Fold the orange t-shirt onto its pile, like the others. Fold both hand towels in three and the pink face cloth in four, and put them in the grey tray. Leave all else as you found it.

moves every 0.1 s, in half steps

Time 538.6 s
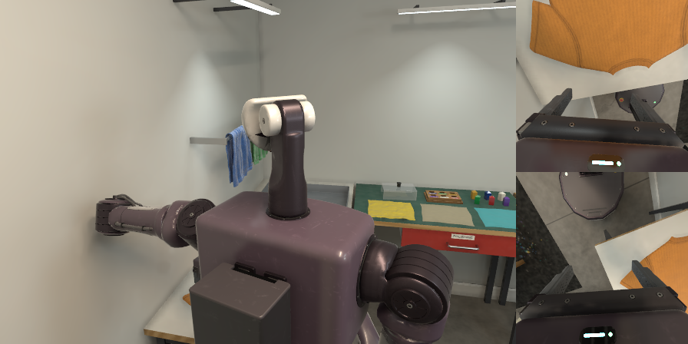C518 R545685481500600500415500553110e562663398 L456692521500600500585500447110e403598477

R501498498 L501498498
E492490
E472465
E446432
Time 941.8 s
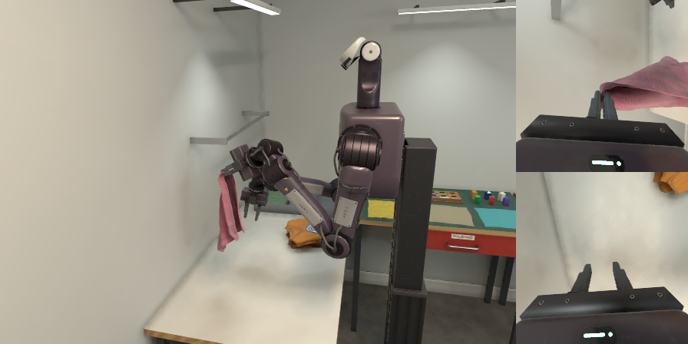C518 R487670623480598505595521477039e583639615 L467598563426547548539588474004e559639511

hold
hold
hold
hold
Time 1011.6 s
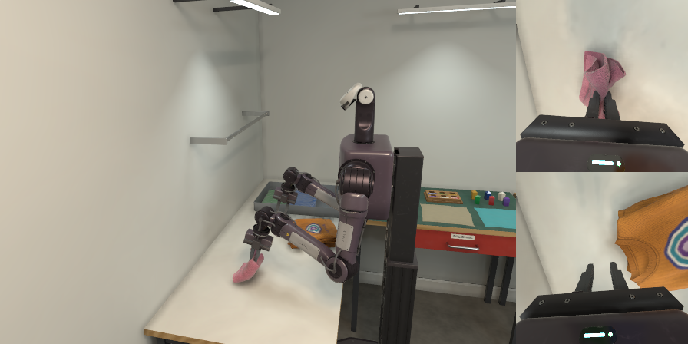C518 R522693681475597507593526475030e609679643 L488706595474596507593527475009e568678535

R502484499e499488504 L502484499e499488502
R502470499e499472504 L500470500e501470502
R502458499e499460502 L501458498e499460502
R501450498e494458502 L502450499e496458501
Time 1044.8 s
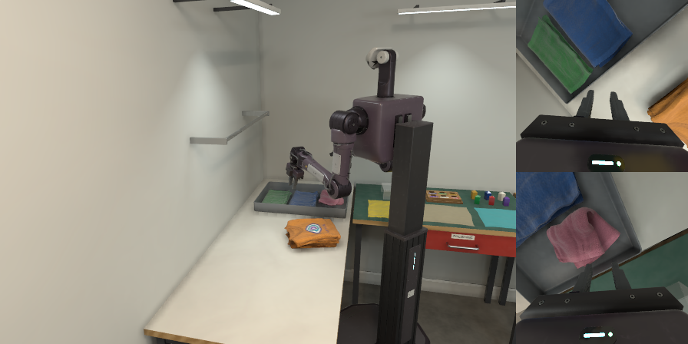C518 R624693800497600505564499577036e671644726 L541679744486596526545529416030e588648650

R491522506500464496500e507488545 L485486474502494501500
R492522505500466496500e511486547 L485488474502492501500
R492520505502466494500e512484548 L485488472500492500500
R492520505502468494500e513482546 L485488472500492500500
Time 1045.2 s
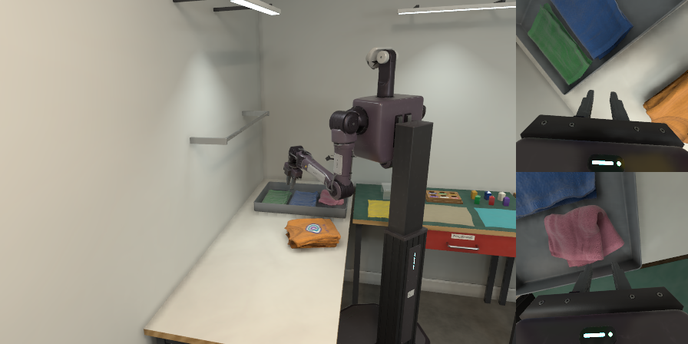C518 R622699802500600505537495593036e673641735 L537676737484595526550530419030e589648647

R494516501500474496500e513484539 L488490478502494501500
R497510501501480498500e508486529 L492492483502496501500
R500504500500490500500e504492517 L496496491500498500500
Re499496509
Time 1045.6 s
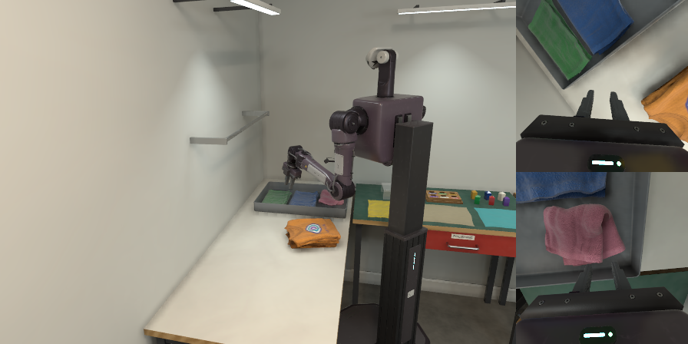C518 R621702803501600505526495597036e675639740 L536675735483595526552531420030e590648646

L501498498
hold
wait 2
L503500499
hold
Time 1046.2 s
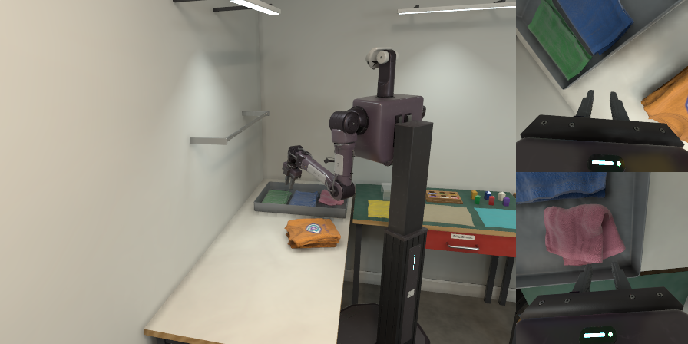C518 R621702803501600505526495596036e675639741 L536675735483595526552531420030e590648646

hold
hold
R500504496
R500514493500500500503
R500522493500502500500e513490520
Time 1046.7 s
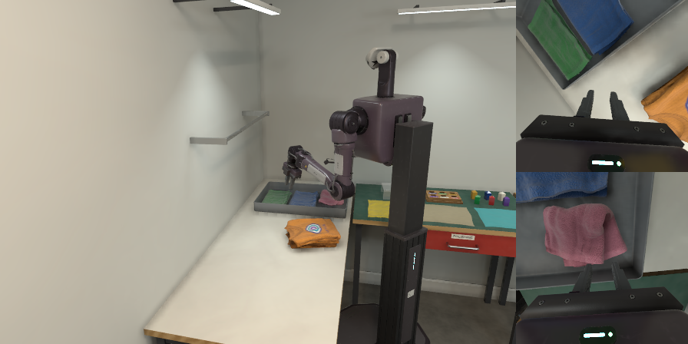C518 R621704802501600505526495596036e676639741 L536675735483595526552531420030e590648646

R502528494500502500506e515486526
R502530494499502502500e512490519
R500530493499504502503e507492516
R500530493 L501498498
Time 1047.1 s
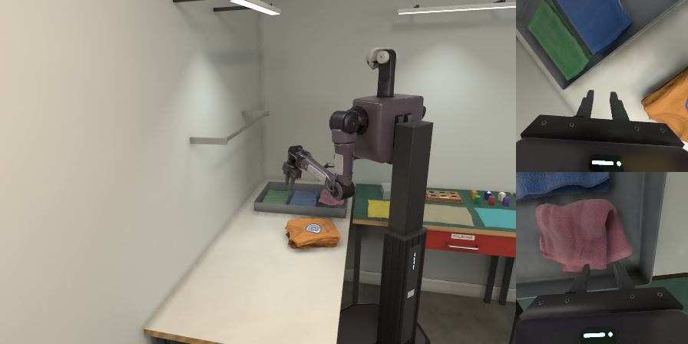C518 R621710801501600504528496596044e679637745 L536676735483595526552531420030e590648646

R499530494500502500500
R500530496e500488519
R501528498
R501522498
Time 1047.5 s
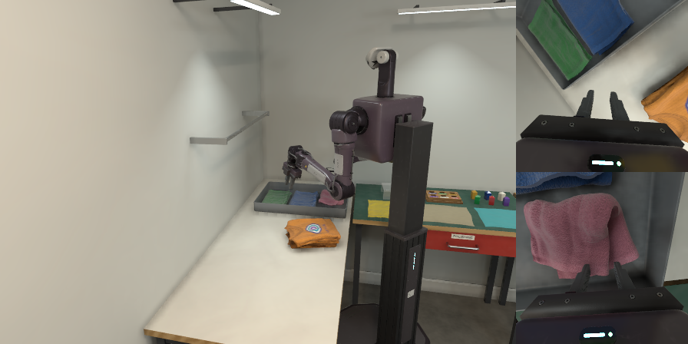C518 R621718801501600504529496596044e680635747 L536675735483595526552531420030e590648646

R500516496
hold
R501500498
R501500498500500500492
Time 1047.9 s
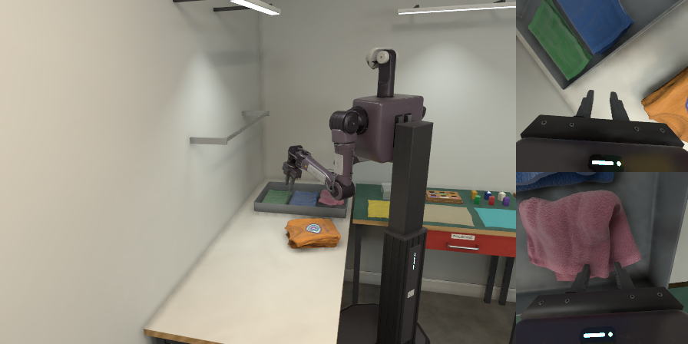C518 R620720801501600504529496596044e680635747 L536675735483595526552531420030e590648646

hold
hold
hold
hold
hold
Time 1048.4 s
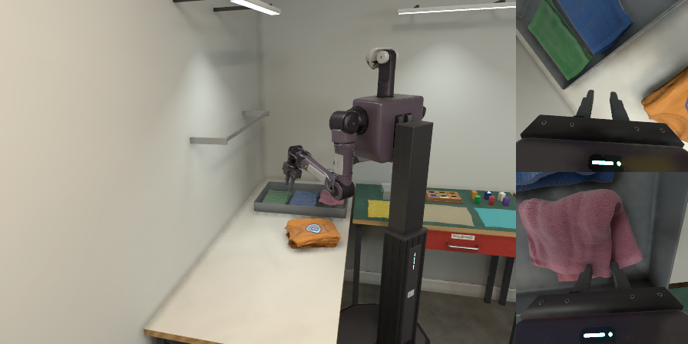C518 R620720801501600504529496596036e680635748 L536675735483595526552531420030e590648646

R501498498500500500492
hold
hold
hold
R501498498500500500491
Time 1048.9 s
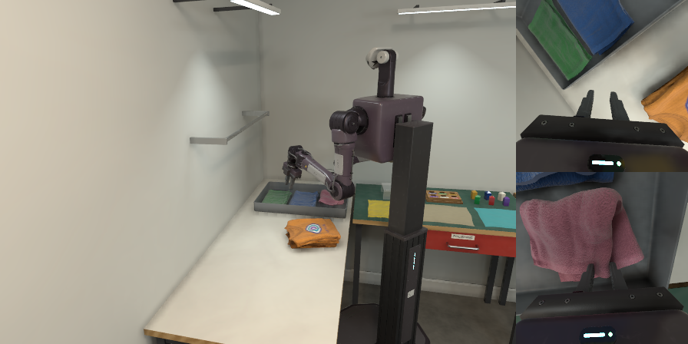C518 R620720801501600503529496596028e680635748 L536675735483595526552531420030e590648646

hold
hold
hold
R502500497500500500492
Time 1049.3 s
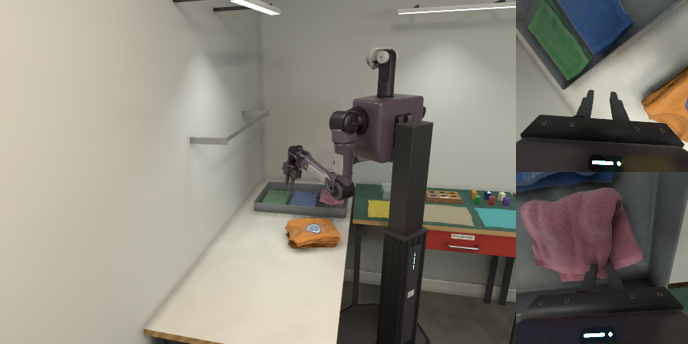C518 R620720801501600503529496596014e680635748 L536675735483595526552531420030e590648646

hold
R501500498500500500493
R501500498500500500493
R501500498500500500495
R502500497500500500495
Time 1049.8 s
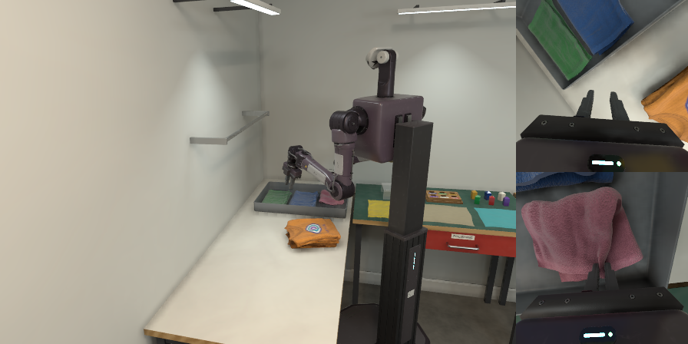C518 R620720801501600503529496596010e680635748 L536675735483595526552531420030e590648646

R502500497500500500495
hold
R501500498
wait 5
R501494498
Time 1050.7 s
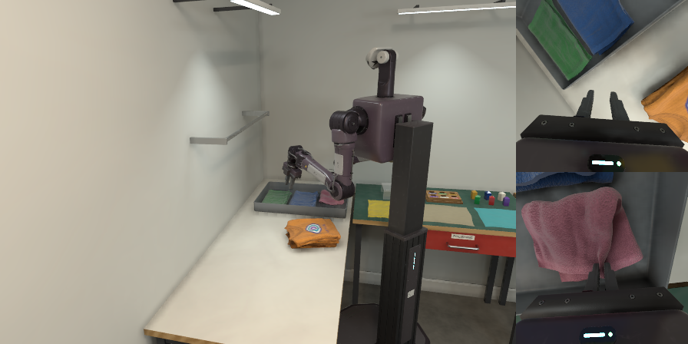C518 R620720801501600503529496596009e680635748 L536675735483595526552531420030e590648646

R501488498
R501482498500498500500e500492512
R500478500500496500500e499488516
R500476504500496500500
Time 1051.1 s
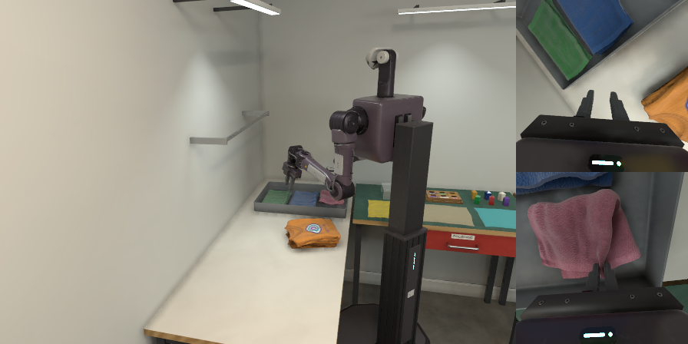C518 R620716801501600504528496596008e680634749 L536675735483595526552531420030e590648646

R498478503500494500500
R498484511499490502500
R499490516497488501500
R500496519496488500500
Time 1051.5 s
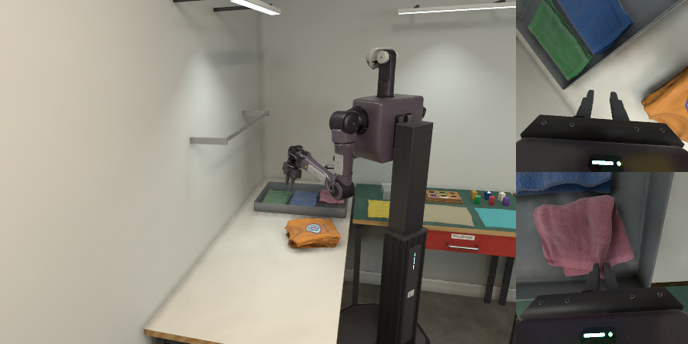C518 R620713804501600502521498598009e679632752 L536675735483595526552531420030e590648646

R499498521497490501500
R501498522499488502500
R502498520499488502500
R500502519500488500500e480472525
